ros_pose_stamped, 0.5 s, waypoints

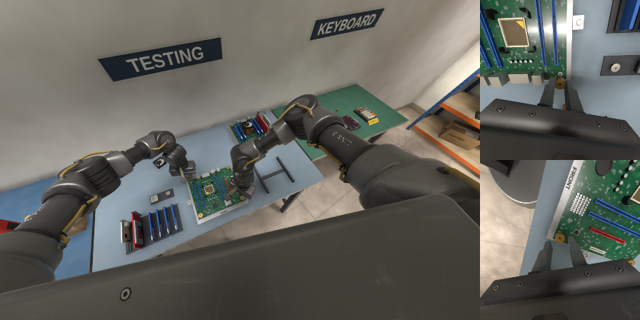R 390 -82 70, -1 0 -100, 69 73 0, 31. L 540 170 70, 0 0 -100, 6 100 0, 19. Base. Camera 119 -14 814, 53 -11 -84, -20 -98 0
right_pose: {position: {x: 0.3905, y: -0.0820, z: 0.0700}, orientation: {x: -0.369, y: -0.929, z: 0.001, w: 0.003}}
right_gripper: {position: 0.0314}
left_pose: {position: {x: 0.5403, y: 0.1700, z: 0.0698}, orientation: {x: 0.028, y: 1.000, z: -0.002, w: 0.000}}
left_gripper: {position: 0.0193}
base: {forward: 0.0000, left: 0.0000, turn_left: 0.000}

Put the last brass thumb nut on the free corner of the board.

right_pose: {position: {x: 0.3899, y: -0.0811, z: 0.0625}, orientation: {x: -0.369, y: -0.930, z: 0.000, w: 0.002}}
left_pose: {position: {x: 0.5403, y: 0.1698, z: 0.0698}, orientation: {x: 0.028, y: 1.000, z: -0.002, w: 0.000}}
left_gripper: {position: 0.0003}
base: {forward: 0.0001, left: 0.0000, turn_left: 0.000}
